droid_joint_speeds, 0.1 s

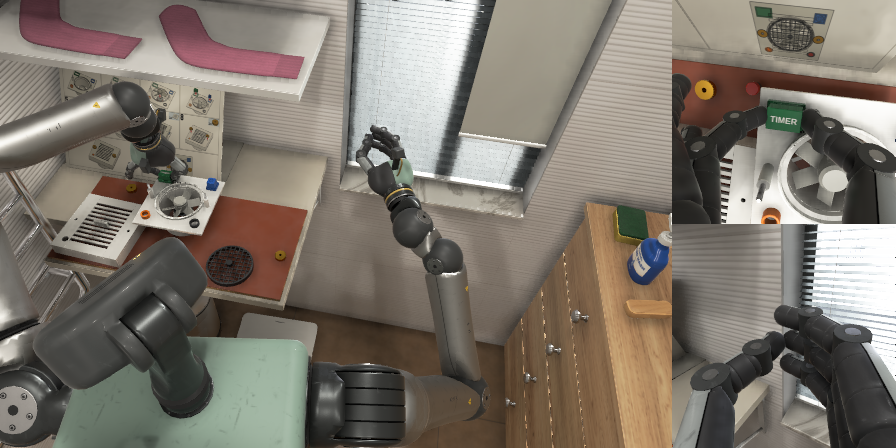R joints 19 37 9 130 -37 -32 149, 635 -261 230, 95 30 10, 30 -95 8, 0, tips 0 -8 144, 23 2 146, 0 7 147, -23 2 146. L joints 130 29 -122 91 -72 17 -130, 645 216 101, 31 6 -95, -13 -99 -11, 24, tips 0 22 144, 23 -77 145, 0 -20 147, -23 -78 145. Torso joints 564. Base. Camera -184 -181 944, 63 -1 -77, 2 -100 2

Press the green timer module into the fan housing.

[0.00, 0.00, 0.00, 0.00, 0.00, 0.00, 0.00, 1.00, 0.000, 0.000, 0.000, 0.000, 0.000, 0.000, 0.000, 0.000, 0.000, 0.000, 0.000, 0.000, 0.00, 0.00, 0.00, 0.00, 0.00, 0.00, 0.00, 0.81, 0.000, 0.000, 0.000, 0.000, 0.000, 0.000, 0.000, 0.000, 0.000, 0.000, 0.000, 0.000, 0.000, 0.000, 0.000, 0.00]
